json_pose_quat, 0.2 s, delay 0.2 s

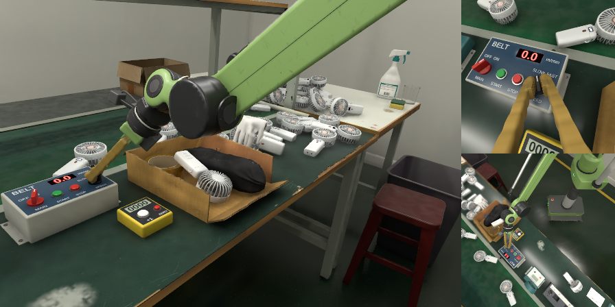R 759 754 837, 17 64 -75, 97 -26 0, 7. Camera 74 555 1192, 91 -12 -40, -10 -99 8
{"arm": {"position": [0.759, 0.754, 0.837], "rotation": [0.215, -0.742, -0.571, -0.278], "gripper": 0.007}}

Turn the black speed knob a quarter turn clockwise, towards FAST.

{"arm": {"position": [0.759, 0.754, 0.836], "rotation": [0.174, -0.814, -0.462, -0.305], "gripper": 0.000}}
